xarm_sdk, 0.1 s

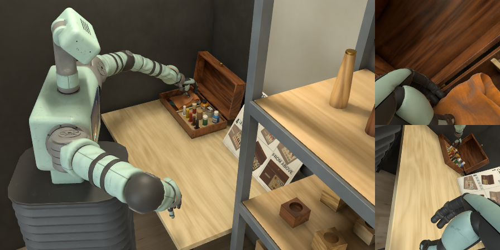R 334 -158 142, 6 -2 -100, 29 96 0, 30, tips 13 18 104, 18 60 106, 3 61 105. L 455 721 57, 16 13 -98, -77 -60 -21, 28, tips 13 -19 104, 18 -60 105, 3 -60 105. Base. Camera 313 -1149 1218, 5 81 -59, 100 -6 0
right.set_servo_cartesian([334.4, -157.6, 142.3, -179.9, 3.9, 163.2])
right.set_gripper_position(319)
right.move_thumb(12.7, 17.9, 104.4)
right.move_index(17.5, 60.3, 105.6)
right.move_middle(3.3, 61.2, 105.1)
left.set_servo_cartesian([455.4, 720.9, 57.2, -168.1, -0.1, -52.1])
left.set_gripper_position(300)
left.move_thumb(13.1, -18.9, 104.3)
left.move_index(18.0, -59.8, 105.3)
left.move_middle(3.5, -60.0, 105.4)
base.move(0.0, 0.0, 0.0)

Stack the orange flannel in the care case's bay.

right.set_servo_cartesian([334.3, -157.8, 142.1, -180.0, 3.8, 163.2])
right.set_gripper_position(317)
right.move_thumb(12.6, 18.0, 104.4)
right.move_middle(3.2, 61.1, 105.0)
left.set_servo_cartesian([458.8, 720.9, 64.1, -164.4, -0.1, -52.1])
left.move_thumb(12.9, -18.4, 104.6)
left.move_index(17.9, -60.0, 105.1)
left.move_middle(3.2, -60.0, 105.6)
